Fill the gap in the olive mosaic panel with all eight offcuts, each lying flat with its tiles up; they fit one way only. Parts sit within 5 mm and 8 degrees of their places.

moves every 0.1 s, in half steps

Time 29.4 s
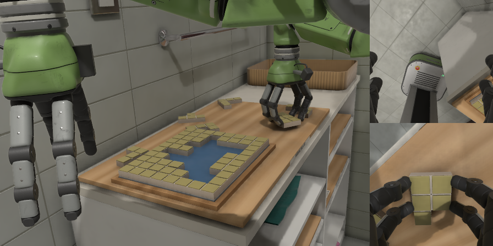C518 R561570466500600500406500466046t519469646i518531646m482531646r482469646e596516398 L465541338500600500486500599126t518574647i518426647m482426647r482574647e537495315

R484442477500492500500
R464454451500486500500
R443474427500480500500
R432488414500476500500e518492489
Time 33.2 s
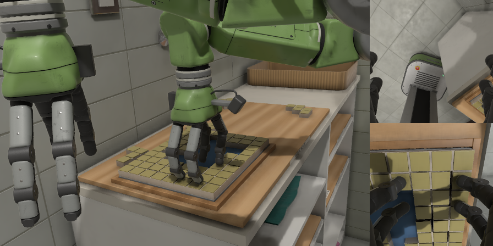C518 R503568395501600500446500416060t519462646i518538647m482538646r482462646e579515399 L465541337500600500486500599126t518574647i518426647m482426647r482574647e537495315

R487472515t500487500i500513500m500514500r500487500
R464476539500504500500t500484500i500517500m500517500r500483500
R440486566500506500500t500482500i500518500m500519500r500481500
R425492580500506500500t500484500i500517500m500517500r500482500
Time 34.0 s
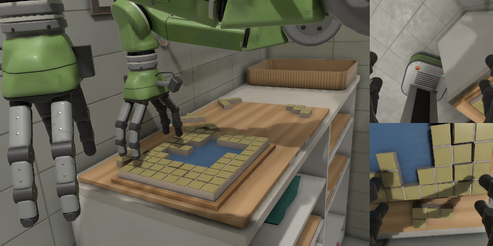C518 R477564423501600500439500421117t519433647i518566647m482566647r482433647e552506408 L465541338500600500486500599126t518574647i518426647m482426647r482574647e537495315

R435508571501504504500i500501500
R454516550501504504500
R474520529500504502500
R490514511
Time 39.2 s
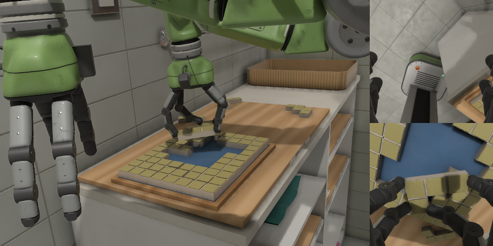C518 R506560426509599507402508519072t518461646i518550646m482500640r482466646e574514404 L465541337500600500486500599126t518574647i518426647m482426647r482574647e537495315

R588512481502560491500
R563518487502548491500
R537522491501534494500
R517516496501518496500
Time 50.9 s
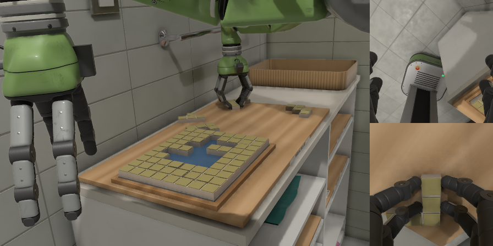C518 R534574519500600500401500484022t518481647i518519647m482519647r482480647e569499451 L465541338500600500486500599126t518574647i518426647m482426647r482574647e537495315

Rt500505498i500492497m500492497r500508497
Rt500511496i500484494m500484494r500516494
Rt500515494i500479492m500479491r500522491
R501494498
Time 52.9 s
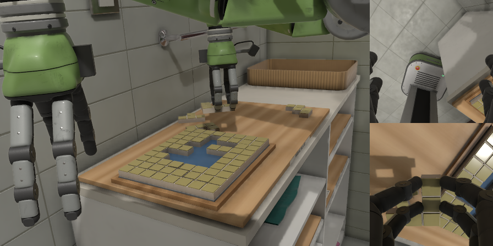C518 R520558455501600490511490401019t518482646i518518646m482517646r482482646e578507414 L465541338500600500486500599126t518574647i518426647m482426647r482574647e537495315

R475498389492430500500
R475500389493430498500
R477500388493432498500
R478502390493436498500
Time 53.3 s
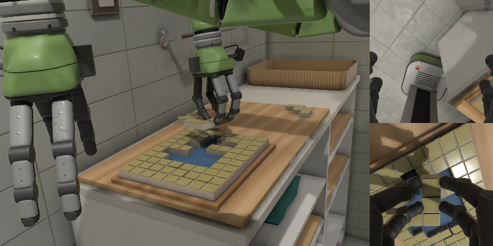C518 R514558431509599489558486420019t518482646i518518646m482517646r482482646e579505407 L465541338500600500486500599126t518574647i518426647m482426647r482574647e537495315

R480508400495440497500
R481516414496448499500
R487524439496464499500
R494528465498478499500
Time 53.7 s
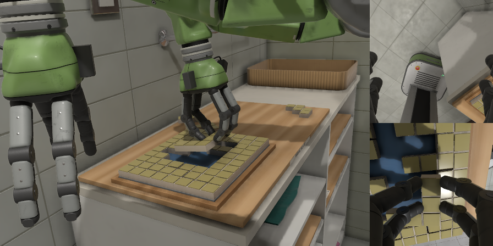C518 R511562415515598491581483444019t518482646i518518646m482517646r482482646e577505404 L465541337500600500486500599126t518574647i518426647m482426647r482574647e537495315

R499518486
R501504496
hold
hold
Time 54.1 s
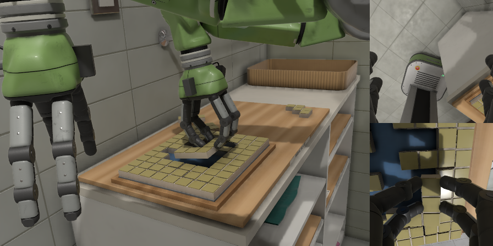C518 R510564414515598491583482446019t518482646i518518646m482517646r482482646e577506403 L465541338500600500486500599126t518574647i518426647m482426647r482574647e537495315

R502498500500500502500
hold
R502502500
R500506502499500502500
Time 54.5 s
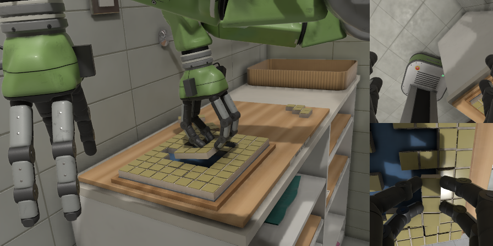C518 R510564414514599491583483447019t518482646i518518646m482517646r482482646e577506403 L465541337500600500486500599126t518574647i518426647m482426647r482574647e537495315

R500510502
R502514500
R502514500
R501514498
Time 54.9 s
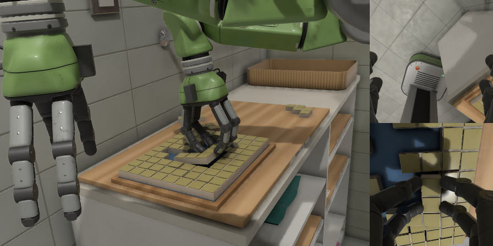C518 R510567415513599490583483447019t518482646i518518646m482517646r482482646e577508403 L465541338500600500486500599126t518574647i518426647m482426647r482574647e537495315

R501510498
R502502500
Rt500507498i500490497m500490497r500511497
Rt500499500i500499500m500499500r500501500
Ri500501500m500501500r500499500
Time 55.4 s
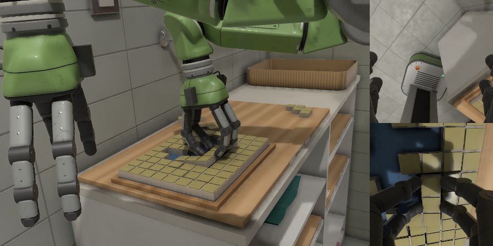C518 R510568415513599490583483447020t518482646i518518646m482518646r482481647e577508403 L465541337500600500486500599126t518574647i518426647m482426647r482574647e537495315

Rt500499500i500501500m500501500r500499500
Rt500499500i500502500m500502500r500498500
R502500500t500498500i500502500m500502500r500498500
Rt500495500i500505500m500505500r500495500
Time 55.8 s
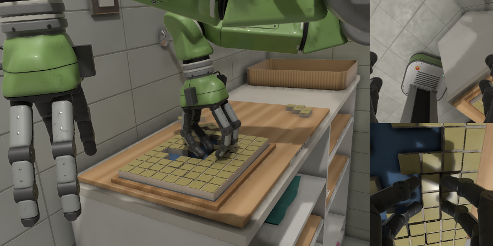C518 R510569415513599490583483447026t518479646i518521646m482520647r482479647e578508403 L465541337500600500486500599126t518574647i518426647m482426647r482574647e537495315

Rm500505500
hold
hold
R504490499t500495500i500505500m500505500r500495500
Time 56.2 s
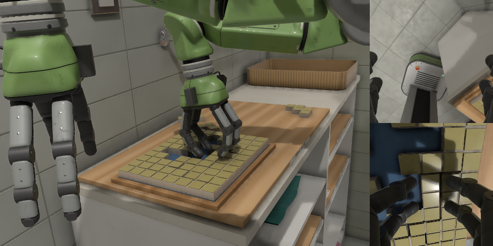C518 R510568415513599490583483447033t518475646i518525646m482525647r482475647e578508403 L465541337500600500486500599126t518574647i518426647m482426647r482574647e537495315

R505474503t500490500i500510500m500510500r500490500
R517464519500510500500t500485500i500515500m500515500r500485500
R537466544500522502500
R555478567502532501500
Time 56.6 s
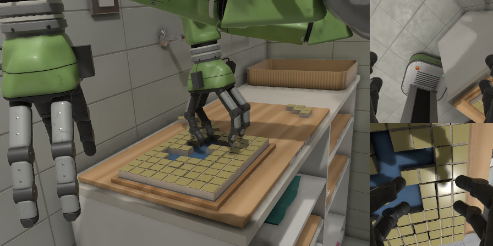C518 R516562421511599489577485438062t518461646i518538646m482538647r482461647e581507404 L465541337500600500486500599126t518574647i518426647m482426647r482574647e537495315

R565490581504542501500
R569498588505546503500
R571500590505548503500
R571500590504548501500
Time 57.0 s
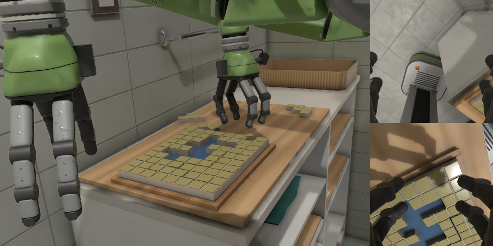C518 R530561440505599489551488415064t518460646i518540646m482540647r482460647e590508403 L465541338500600500486500599126t518574647i518426647m482426647r482574647e537495315

R571500590506548501500
R571500590506548501500
R571500588506548501500
R571500590508548498500
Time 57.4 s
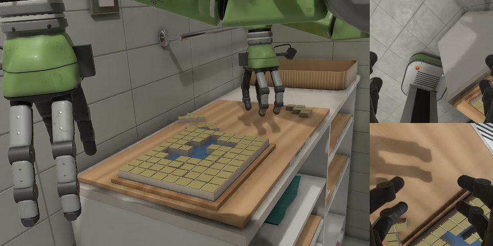C518 R545561460500600491518491402064t518460646i518540646m482540647r482460647e592509404 L465541338500600500486500599126t518574647i518426647m482426647r482574647e537495315

R571500590508548498500
R569500590506548499500
R569500590506550499500
R569500590507548496500
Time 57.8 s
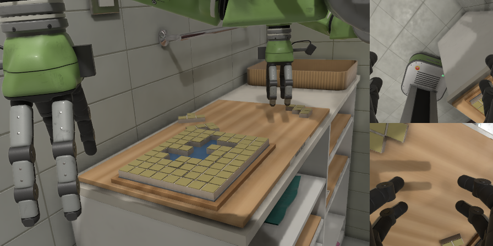C518 R560561479498600495481495402064t518460646i518540646m482540647r482460647e591510410 L465541338500600500486500599126t518574647i518426647m482426647r482574647e537495315

R569502588507544496500
R563506582505540497500
R556514571505538497500
R542522554505530497500
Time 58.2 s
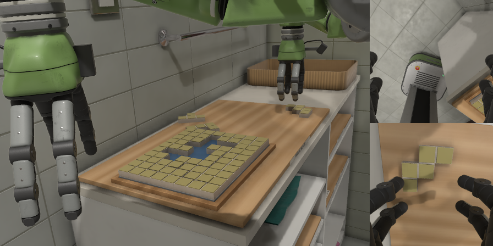C518 R573564496499600499453498412064t518460646i518540646m482540647r482460647e590510421 L465541338500600500486500599126t518574647i518426647m482426647r482574647e537495315

R526528533504518499500
R512522516504510499500
R505510503
hold
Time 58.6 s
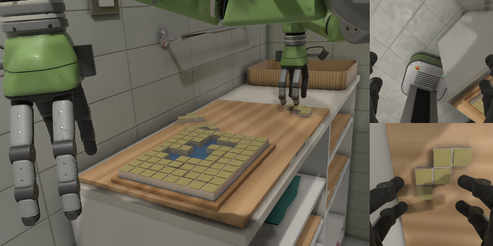C518 R576568499500600500447500415064t518460646i518540646m482540647r482460647e591511424 L465541338500600500486500599126t518574647i518426647m482426647r482574647e537495315

hold
hold
R502512500
R500524502
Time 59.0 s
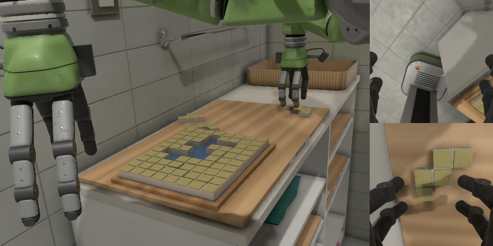C518 R576570499500600500448500415064t518460646i518540646m482540647r482460647e591511424 L465541338500600500486500599126t518574647i518426647m482426647r482574647e537495315

R500528500
R501524498
R501512498
R501502498t500503500i500497500m500497500r500503500
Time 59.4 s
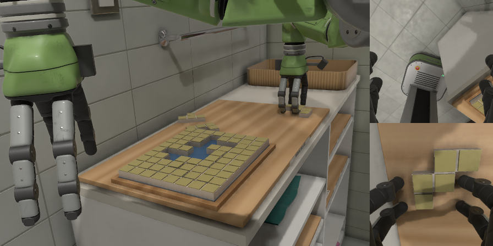C518 R576574500500600500448500415064t518460646i518540646m482540647r482460647e591513424 L465541338500600500486500599126t518574647i518426647m482426647r482574647e537495315

Rt500509500i500492500m500492500r500508500
Rt500512500i500488500m500488500r500512500
Rt500512500i500488500m500488500r500512500
Rt500512500i500488500m500488500r500512500
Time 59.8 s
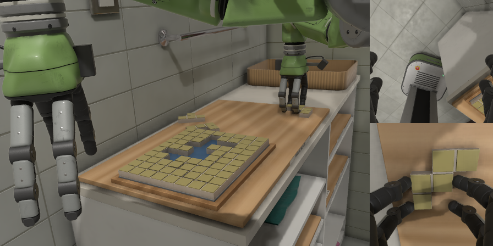C518 R576574500500600500448500415047t518470647i518533647m482529647r482470647e591513424 L465541338500600500486500599126t518574647i518426647m482426647r482574647e537495315

Rt500498500i500501500m500487500r500500499
Ri500500499m500488499r500498499
Rt500507498i500489498m500495498r500509498
Rt500515496i500481495m500490495r500519495
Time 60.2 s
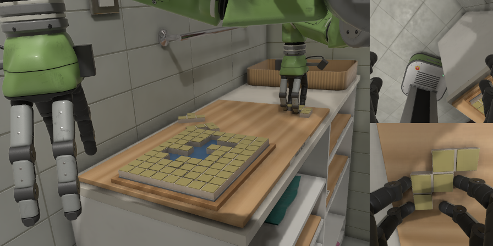C518 R576574500500600500448500415047t518470647i518534647m482517646r482471646e591513424 L465541338500600500486500599126t518574647i518426647m482426647r482574647e537495315

Rt500520495i500475493m500486493r500526492
Ri500472492r500522493
Rt500515496i500473493m500492497r500518494
R501494498m500493497
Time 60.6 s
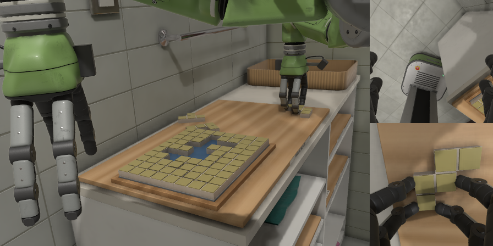C518 R576574500500600500448500415045t518474646i518536647m482512643r482476646e591513424 L465541338500600500486500599126t518574647i518426647m482426647r482574647e537495315

R501480498
R501462498
R497446495
R488436484500500502500
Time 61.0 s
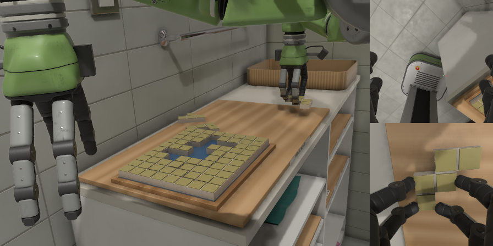C518 R575565499500600501448500415045t518474646i518536647m482512643r482476646e591511423 L465541338500600500486500599126t518574647i518426647m482426647r482574647e537495315

R466444463
R445460443501500504500
R429478427501502506500
R418492417
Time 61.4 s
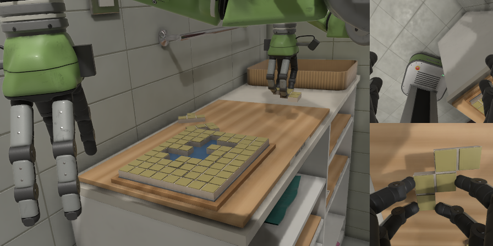C518 R561558486497600502447500415045t518474646i518536647m482512643r482476646e590511415 L465541338500600500486500599126t518574647i518426647m482426647r482574647e537495315

R416498415501500504500
R416498415503500505500
R413500414501500506500
R415500413501500506500e506504474
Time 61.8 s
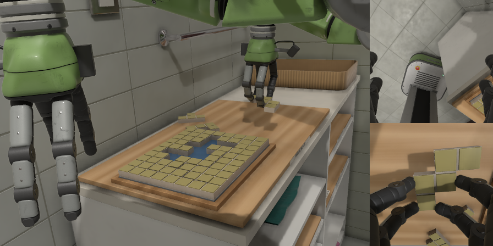C518 R542558468494600504447501415045t518474646i518536647m482512643r482476646e591513406 L465541338500600500486500599126t518574647i518426647m482426647r482574647e537495315

R416498415501500506500e504502481
R415500413501500506500
R413500414502500508500
R412498416502500508500
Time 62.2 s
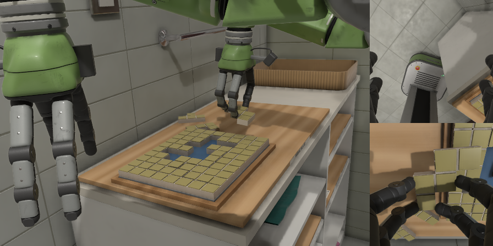C518 R523558450491599507447501415045t518474646i518536647m482512643r482476646e591514403 L465541338500600500486500599126t518574647i518426647m482426647r482574647e537495315

R414500416501500506500
R416502417499502506500
R424508424499500506500
R435516433501500504500
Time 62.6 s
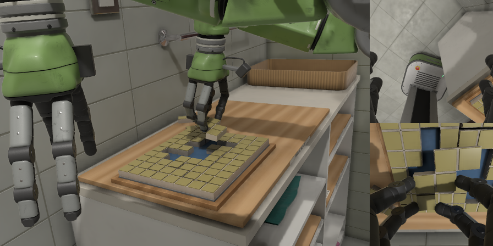C518 R506559433488599508446501416045t518474646i518536647m482512643r482476646e585515403 L465541338500600500486500599126t518574647i518426647m482426647r482574647e537495315

R456524453501500504500
R475528475
R489518490
R497506497
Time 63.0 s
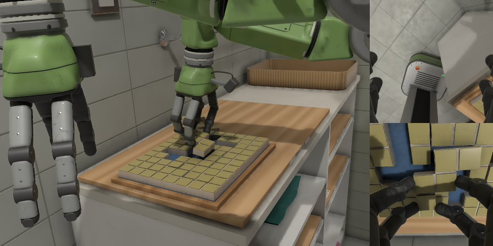C518 R500564429487599509446500416045t518474646i518536647m482512643r482476646e582516403 L465541337500600500486500599126t518574647i518426647m482426647r482574647e537495315

hold
R502498500
R502498500
R503502503498504500500
R504506507496508501500
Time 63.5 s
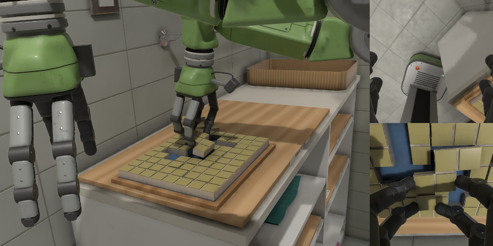C518 R501564429487599508445500416045t518474646i518536647m482512643r482476646e582517403 L465541337500600500486500599126t518574647i518426647m482426647r482574647e537495315

R503512505498508500500
R502516501
R502516500
R502514500
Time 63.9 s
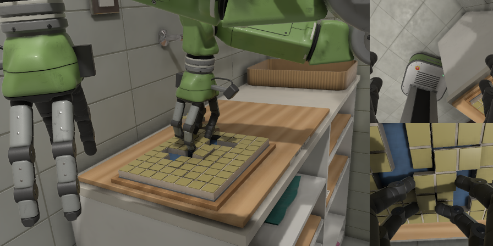C518 R501568430487599508442499418045t518474646i518536647m482512643r482476646e582517403 L465541338500600500486500599126t518574647i518426647m482426647r482574647e537495315

R502510500
Rt500511497i500479495m500495498r500513497
Rt500504499i500493499m500498499r500504499
Rt500499500i500501500m500501500r500499500
